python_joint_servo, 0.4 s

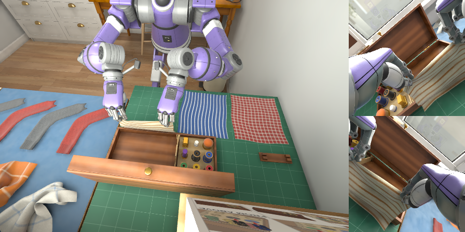R joints 98 27 -47 99 33 -86 40, 653 -82 890, 18 2 -98, 97 14 18, 0, tips 15 39 124, 23 45 124, 4 47 125, -10 43 56. L joints 100 28 -50 99 36 -84 40, 653 78 889, 17 -3 -98, -97 17 -17, 0, tips 16 -41 125, 25 -51 126, 5 -51 125, -10 -43 56. Torso joints 272. Base. Camera 978 147 1379, -58 -7 -81, -11 99 0
right.servo_j([1.718, 0.465, -0.823, 1.736, 0.579, -1.501, 0.706])
right.gripper.move(0.000)
right.move_thumb(0.015, 0.039, 0.124)
right.move_index(0.023, 0.045, 0.124)
right.move_middle(0.004, 0.047, 0.125)
right.move_ring(-0.010, 0.043, 0.056)
left.servo_j([1.748, 0.484, -0.866, 1.723, 0.631, -1.466, 0.703])
left.gripper.move(0.000)
left.move_thumb(0.016, -0.041, 0.125)
left.move_index(0.025, -0.051, 0.126)
left.move_middle(0.005, -0.051, 0.125)
left.move_ring(-0.010, -0.043, 0.056)
torso.move(0.272)
base.move(0.000, 0.000, 0.000)

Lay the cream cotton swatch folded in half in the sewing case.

right.servo_j([1.717, 0.437, -0.854, 1.591, 0.542, -1.352, 0.670])
right.move_thumb(0.017, 0.053, 0.118)
right.move_index(0.021, 0.039, 0.121)
right.move_middle(0.005, 0.039, 0.121)
right.move_ring(-0.010, 0.042, 0.056)
left.servo_j([1.736, 0.442, -0.881, 1.578, 0.578, -1.328, 0.650])
left.move_thumb(0.017, -0.061, 0.117)
left.move_index(0.022, -0.042, 0.122)
left.move_middle(0.005, -0.043, 0.121)
